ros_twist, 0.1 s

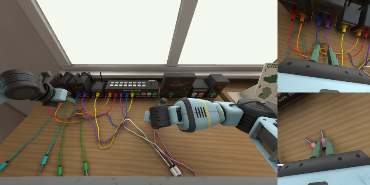R 448 -92 15, 41 -8 -91, -20 -98 0, 13. L 494 359 128, 42 0 -91, 0 -100 0, 26. Base. Head 0 46. Camera 190 0 504, 70 0 -72, 0 -100 0

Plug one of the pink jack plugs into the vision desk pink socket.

right_twist: {linear: {x: 0.004, y: 0.005, z: 0.087}, angular: {x: 0.00, y: 0.00, z: 0.00}}
right_gripper: {position: 0.000}
left_twist: {linear: {x: 0.000, y: 0.000, z: 0.000}, angular: {x: 0.00, y: 0.00, z: 0.00}}
left_gripper: {position: 0.026}
cmd_vel: {linear: {x: 0.000, y: 0.000}, angular: {z: 0.00}}
head: {pan: 0.00, tilt: 0.00}
